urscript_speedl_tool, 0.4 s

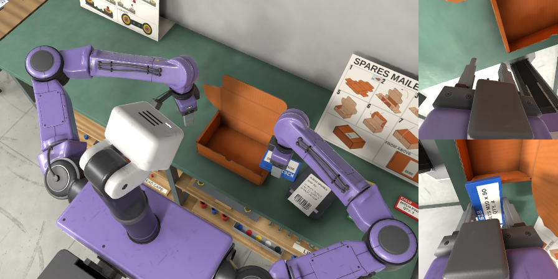R 182 1005 483, 1 100 0, 46 0 89, 59. L -103 967 639, -3 100 3, 40 3 -91, 50. Base. Camera 1131, -3 87 49, 100 3 0

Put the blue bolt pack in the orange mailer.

speedl(in_tool([0.182, 0.056, 0.106, 0.00, -0.01, 0.13]), a=5) # right
rq_move(100) # right
speedl(in_tool([0.000, 0.000, 0.000, 0.00, 0.00, 0.00]), a=5) # left
rq_move(118) # left
set_base([0.000, 0.000, 0.000])
